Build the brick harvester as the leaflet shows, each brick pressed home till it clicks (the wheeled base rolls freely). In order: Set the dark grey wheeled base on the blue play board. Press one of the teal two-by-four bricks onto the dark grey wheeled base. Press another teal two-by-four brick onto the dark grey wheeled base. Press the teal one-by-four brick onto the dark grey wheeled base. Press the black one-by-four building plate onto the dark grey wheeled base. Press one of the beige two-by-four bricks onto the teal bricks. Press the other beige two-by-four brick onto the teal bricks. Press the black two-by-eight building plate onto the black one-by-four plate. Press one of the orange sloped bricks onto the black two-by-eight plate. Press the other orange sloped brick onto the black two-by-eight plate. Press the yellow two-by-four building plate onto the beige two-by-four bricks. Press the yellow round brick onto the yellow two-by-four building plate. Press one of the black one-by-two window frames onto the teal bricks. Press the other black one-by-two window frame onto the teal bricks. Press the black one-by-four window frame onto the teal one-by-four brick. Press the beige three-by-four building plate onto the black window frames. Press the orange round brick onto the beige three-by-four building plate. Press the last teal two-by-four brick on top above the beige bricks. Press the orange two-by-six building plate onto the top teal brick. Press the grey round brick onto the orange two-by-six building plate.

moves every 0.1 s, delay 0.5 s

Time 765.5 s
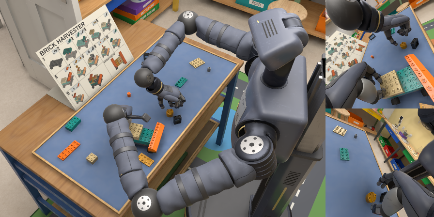C549 R505763478500600500598500518049t515515624i524579625m506579625r490540567l479539560e523699532 L464756445499600500493500400007t515469624i516437625m507456574r490459566l479461559e488722349

L500505499t500509501i499497500
L500503499t500509501
L500499499
L500493499t500508501
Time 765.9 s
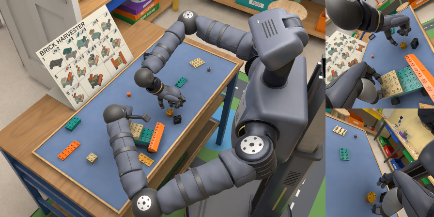C549 R505763478500600500598500518049t515515624i524579625m506579625r490540567l479539560e523699532 L464756445499600500493500400007t515469624i516437625m507456574r490459566l479461559e488722349

L500486499t500501500
L500485500t500496500
L500489500t500495499
L501495500t500496499
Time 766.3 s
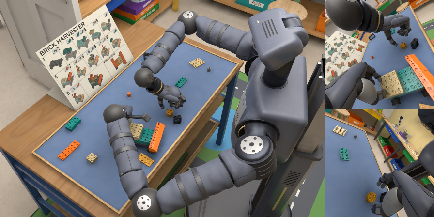C549 R505763479500600500598500518049t515515624i524579625m506579625r490540567l479539560e523699532 L464756445499600500493500400011t515471624i515434625m507456574r490459566l479461559e487722349

hold
L500501500t500499500
hold
hold
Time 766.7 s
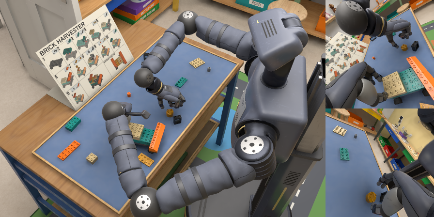C549 R505763478500600500598500518049t515515624i524579625m506579625r490540567l479539560e523699532 L464751445499600500493500400017t515477625i515434625m507456574r490459566l479461559e487720349

hold
hold
L500502501
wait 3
L505500492500491500500t500508500i500492500
L511499484500481500500t500511500i500489500
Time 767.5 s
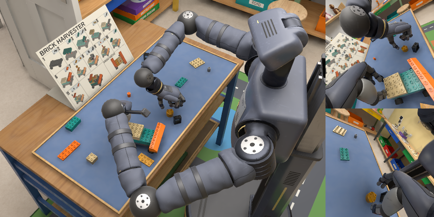C549 R505763478500600500598500518049t515515624i524579625m506579625r490540567l479539560e523699532 L464750445500600500493500400012t515473624i515434625m507456574r490459566l479461559e487719349

L518499474500470500500
L523499467500461500500
L526499463500456499500
L526501463500456499500
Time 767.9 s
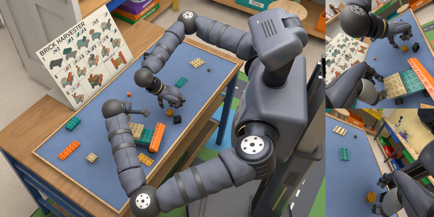C549 R505763479500600500598499518049t515515624i524579625m506579625r490540567l479539560e523699532 L464750445500600500495500400013t515473624i515434625m507456574r490459566l479461559e487720349

L520517470500464500500
L514534480500474500500
L507536490500487499500
L502527497
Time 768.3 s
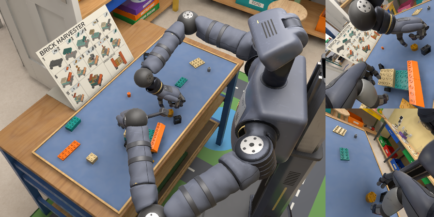C549 R505763478500600500598499518049t515515624i524579625m506579625r490540567l479539560e523699532 L472749432499600500543500410028t515483624i515423625m507456574r490459566l479461559e493718335

L500515500
hold
hold
L500501500500499500500
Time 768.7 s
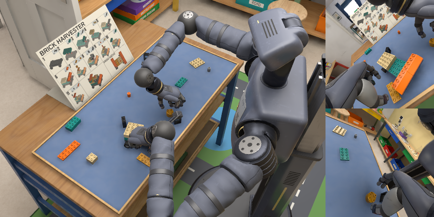C549 R505763478500600500598500518049t515515624i524579625m506579625r490540567l479539560e523699532 L480758421500600500580500440029t515484624i515423625m507456574r490459566l479461559e500721326

hold
hold
L501508500
L501515499
L501518498
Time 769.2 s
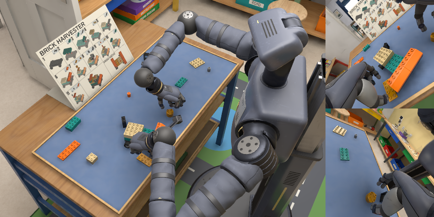C549 R505763479500600500598500518049t515515624i524579625m506579625r490540567l479539560e523699532 L480763421500600500580500441029t515484624i515423625m507456574r490459566l479461559e502724325

L501518499499500500500
L500516500
L500513500
L501507500
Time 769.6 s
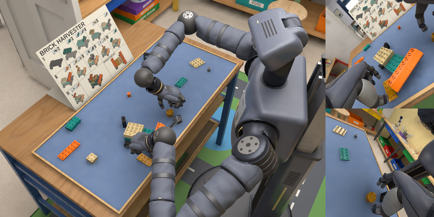C549 R505763478500600500598500518049t515515624i524579625m506579625r490540567l479539560e523699532 L481764421500600500581500441029t515484624i515423625m507456574r490459566l479461559e502725325

L501503500
hold
hold
Lt500495500i500504500
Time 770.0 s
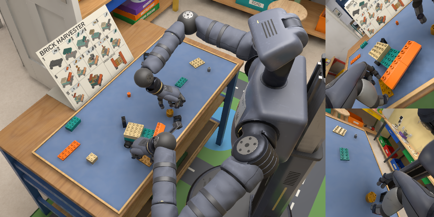C549 R505763478500600500598500518049t515515624i524579625m506579625r490540567l479539560e523699532 L481771420500600499581499441029t515484624i515423625m507456574r490459566l479461559e503728325

hold
Lt500495500i500504500
Lt500496500i500501500
Lt500496500i500499500
Lt500496500
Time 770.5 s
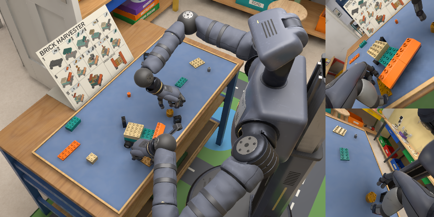C549 R505763478500600500598500518049t515515624i524579625m506579625r490540567l479539560e523699532 L481773420500600499581500441029t515484624i515423625m507456574r490459566l479461559e504729325

Lt500496500
Lt500495500
Lt500498499i500502500
Lt500494498i501506499m500500499r500500499l500500499
Lt501490498i502511499m500500497r500500497l500500497
Lt500493499i501507499
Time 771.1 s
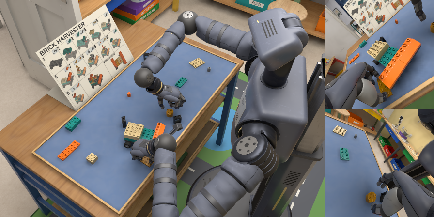C549 R505763478500600500598500518049t515515624i524579625m506579625r490540567l479539560e523699532 L481773420500600499581499441022t515477625i515424625m507456574r490459566l479461559e504729325

Lt500495499i500505499m500500497r500500497
Lt500494499i500506499m500500497r500500497l501500498
Lt500496500i500503500m500500497l500500498
Lt500496499m500500497r500499498l500499498
Lt500495499i501504500r499499498
L499497500t500494498i501506499m500500498l500499498e497493499
L500487500t500496499i500503499
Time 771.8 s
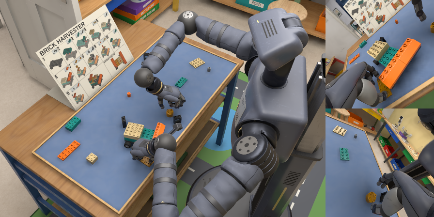C549 R505763478500600500598500518049t515515624i524579625m506579625r490540567l479539560e523699532 L481773420500600499581499441020t515476624i515426625m507456570r490459563l479461557e504729325

L500472500m500499500l501500500
L500458500m500500501
L500449500
L500444501
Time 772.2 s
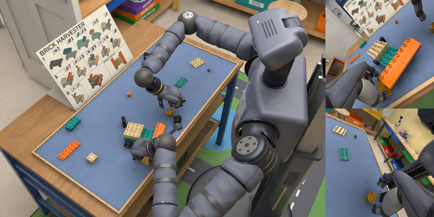C549 R505763478500600500598500518049t515515624i524579625m506579625r490540567l479539560e523699532 L481773420500600499581499441020t515476624i515426625m507456567r490459560l479460554e504729325

L500441500500500500500i501504500
L501441500t500495499i501505500m500500499e486467508
L500441501500501500500t500493499i501506499r500499499l500500499
L499441503500503500500i500507499m500499498r500499498l500499498
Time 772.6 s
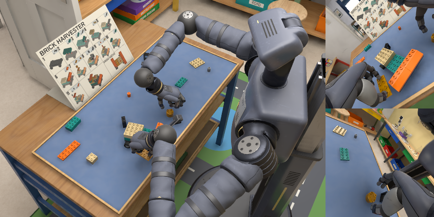C549 R505763478500600500598500518049t515515624i524579625m506579625r490540567l479539560e523699532 L481758420500600500581500441020t515476624i515425625m507456567r490459559l479459554e501723325

L497453509500514500500t500492499i500508499m500499498
L494473519500529499500t501491498i501509499m500499498r500499498
L492489526500539499500m500500498r500499498l500500499
L490498529500543500500
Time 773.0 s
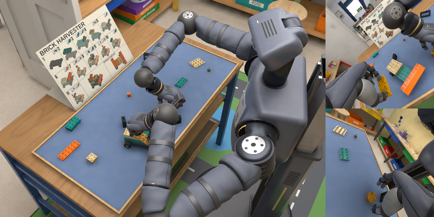C549 R505763478501600500598499518049t515515624i524579625m506579625r490540567l479539560e523699532 L481735420500600500581500441020t515476624i515426625m507456567r490459559l479459554e495711328

L490501529500544501500
L491502528501543501500
L492513525501538500500
L494532519500530500500
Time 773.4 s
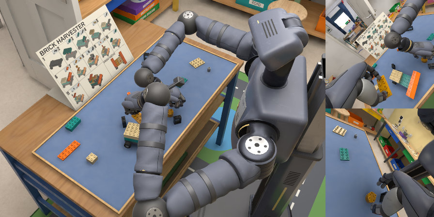C549 R505763478500600500598500518049t515515624i524579625m506579625r490540567l479539560e523699532 L479714426500600499559499419020t515476624i515426625m507455564r490457557l478459552e491703334

L496548512500519501500
L498557504501508501500
L500557500
L500553499e509521490
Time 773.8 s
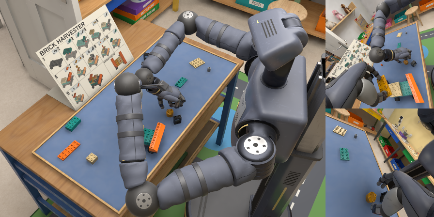C549 R505763479500600500598500518049t515515624i524579625m506579625r490540567l479539560e523699532 L475714439500600500498500400020t516475624i515426625m507455563r490457556l478459551e485707346

L500543500
L500530500
L501518500
hold
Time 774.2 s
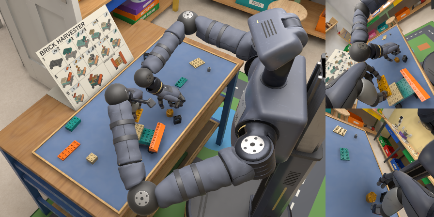C549 R505763479500600500598500518049t515515624i524579625m506579625r490540567l479539560e523699532 L473735443500600500474500403020t516475624i515426625m507455563r490457556l478459551e485718352

hold
hold
hold
hold
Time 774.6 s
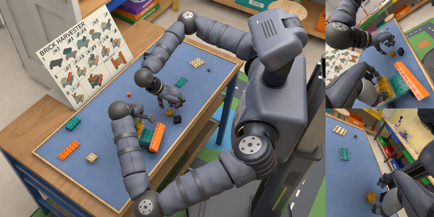C549 R505763478500600500598500518049t515515624i524579625m506579625r490540567l479539560e523699532 L474751443500600500475500403020t516475624i515426625m507455563r490457556l478459551e489726349

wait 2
L498501500499500498500
L497502501498500496500
L498503501498500497500
L499504500
hold
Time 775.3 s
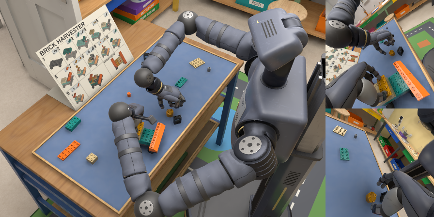C549 R505763478500600500598500518049t515515624i524579625m506579625r490540567l479539560e523699532 L474752443500600500475500403020t516475624i515426625m507455563r490457556l478459551e489727349

hold
L500502501
L501503501
L501503501
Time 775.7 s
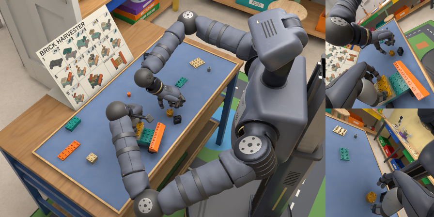C549 R505763479500600500598500518049t515515624i524579625m506579625r490540567l479539560e523699532 L473753443503600498475499403020t516475624i515426625m507455563r490457556l478459551e488727351

L500503499
hold
L500502499
L500502499
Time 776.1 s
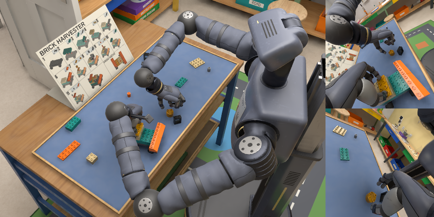C549 R505763478500600500598500518049t515515624i524579625m506579625r490540567l479539560e523699532 L473753443503600498475499403020t516475624i515426625m507455563r490457556l478459551e488727351

hold
hold
L500504500
L500506500
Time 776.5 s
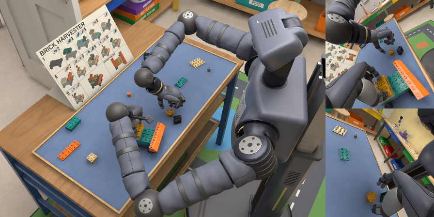C549 R505763478500600500598500518049t515515624i524579625m506579625r490540567l479539560e523699532 L473754443503600498475499403020t516475624i515426626m507455563r490457556l478459551e489727350

L500509500
L499512500
L497514500
L497517500
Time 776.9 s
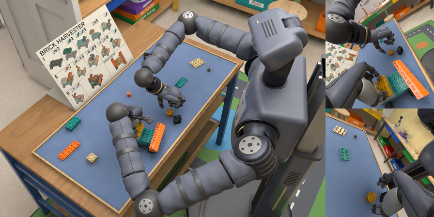C549 R505763479500600500598500518049t515515624i524579625m506579625r490540567l479539560e523699532 L473754443503600498475499403020t516475624i515425626m507455563r490457556l478459551e489728350

L497518500
L497521500
L497523500
L497523499
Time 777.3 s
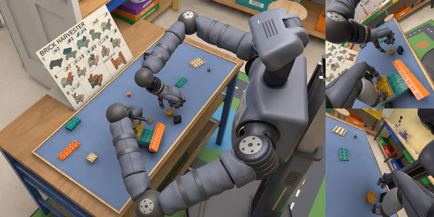C549 R505763478500600500598500518049t515515624i524579625m506579625r490540567l479539560e523699532 L473755443503600499475500403020t516476624i515426625m507455563r490457556l478459551e489728350

R498502500500500500500 L497522499
L497517499
R497502501 L497512499
L497507499
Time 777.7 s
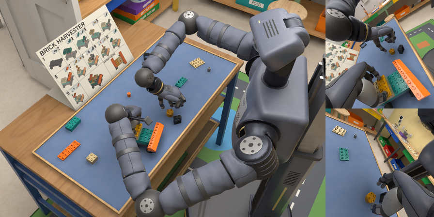C549 R506763478500600500598500518049t515515624i524579625m506579625r490540567l479539560e523699532 L471756444503600500475500403021t516477624i515427625m507455563r490457556l478459551e489728351

L498503499
L499502500
hold
hold
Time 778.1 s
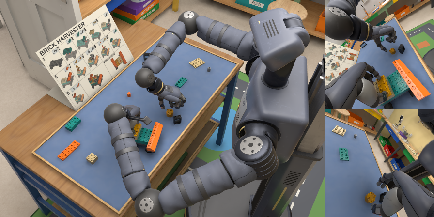C549 R506763478500600500598500518049t515515624i524579625m506579625r490540567l479539560e523699532 L471756444503600499475500403021t516477624i515426625m507455563r490457556l478459551e489728352

R499508499
R498516499 L500502500t500495499i501507499m500500502r500501502l500500501
R499519499 L500501500t499502500i500502500m500501507r500504504l500501503
R500519500 Lt499507500i500499500m500501509r500502508l501502507
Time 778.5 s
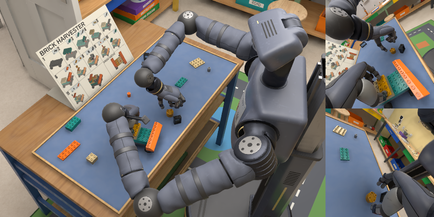C549 R505763479500600500598500518049t515515624i524579625m506579625r490540567l479539560e523699532 L470755444504600498475499403020t516476624i515426625m507455563r490457556l478459551e488728352

R500516500 L500500500t499508501i499498500m500500506r500501507
R500513500 L500500500i500498500m499500505r500500505
R500508500 L500498500i500498500l500500502
L500495500t501500500m500500502r500500501
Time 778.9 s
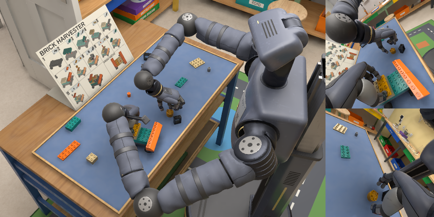C549 R505767478500600500598500518049t515515624i524579625m506579625r490540567l479539560e523701532 L470755444504600498475499403020t516476624i515425625m507455564r490458557l478459552e488728352

L500487500t500499500r500500501
L501480500i500501500
L501486500
L500496500
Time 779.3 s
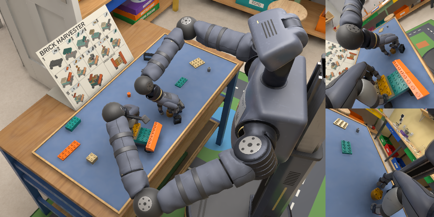C549 R505773478500600500598500518049t515515624i524579625m506579625r490540567l479539560e523705531 L470755444503600498475499403028t515483625i515424625m506456573r490460565l479461558e488728352

hold
hold
L500501500
hold
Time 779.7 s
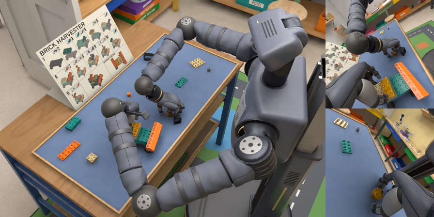C549 R505773478500600500598500518049t515515624i524579625m506579625r490540567l479539560e523705531 L470748444503600498475499403028t515483625i515423625m506456574r490460566l478461559e487725353

R500501499
hold
R501501500
R501501500
hold
Rt500504500i500496500m500496500 L500501499500499500500
Rt500505500i500495500 L501499491500494500500
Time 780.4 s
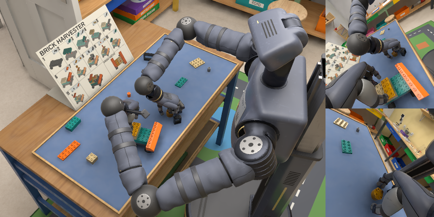C549 R505773478500600500598500518049t515515624i524579625m506579625r490540567l479539560e523705531 L470748444503600498475499403027t515483625i515424625m506456574r490460566l478461559e487725353

Rt500505500i500495500m500495500 L502497480500488500500
Rt500504500i500495500m500496500 L504495466500480501500
Rt500504500i500495500m500496500 L505495454500472501500
Rt500504500i500495500m500496500 L506495447500467501500e530485441
